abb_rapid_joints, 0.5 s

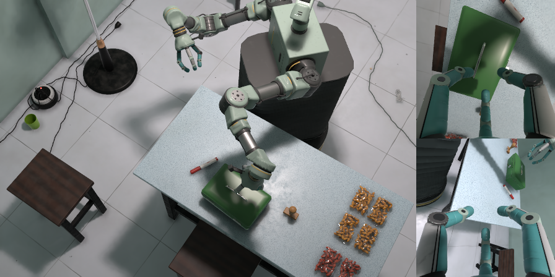R joints 56 13 -17 96 -143 143 153, 474 -30 881, -21 77 -60, 83 46 30, 50, tips 0 -33 146, 28 17 147, -28 17 147. L joints 110 11 88 94 38 119 125, 378 559 877, 18 -13 -97, -2 -99 13, 50, tips 0 33 147, 29 -17 146, -28 -17 146. Torso joints 168. Camera 627 1182 2678, -7 -43 -90, -98 20 -2
T_ROB_R: MoveAbsJ [55.8,13.5,-17.1,96.1,-143.2,143.3,153.4], vmax, fine, tool0;
T_ROB_R: g_MoveTo 49.8;
T_ROB_R: Set_thumb [0.0,-33.0,146.2];
T_ROB_R: Set_index [28.4,16.5,146.6];
T_ROB_R: Set_middle [-28.4,16.5,146.6];
T_ROB_L: MoveAbsJ [110.1,10.6,88.3,94.1,38.4,119.4,124.9], vmax, fine, tool0;
T_ROB_L: g_MoveTo 49.9;
T_ROB_L: Set_thumb [0.0,32.9,146.6];
T_ROB_L: Set_index [28.7,-16.6,146.4];
T_ROB_L: Set_middle [-28.4,-16.6,146.5];
Set_torso [168.2];

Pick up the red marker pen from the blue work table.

T_ROB_R: MoveAbsJ [55.8,13.5,-17.1,96.1,-143.3,143.3,153.5], vmax, fine, tool0;
T_ROB_R: g_MoveTo 50.4;
T_ROB_R: Set_thumb [0.0,-33.3,146.3];
T_ROB_R: Set_index [28.5,16.5,146.4];
T_ROB_R: Set_middle [-28.5,16.5,146.4];
T_ROB_L: MoveAbsJ [98.6,-11.9,80.8,101.4,39.6,125.7,146.2], vmax, fine, tool0;
T_ROB_L: g_MoveTo 50.0;
T_ROB_L: Set_index [28.5,-16.6,146.4];
T_ROB_L: Set_middle [-28.2,-16.2,146.5];
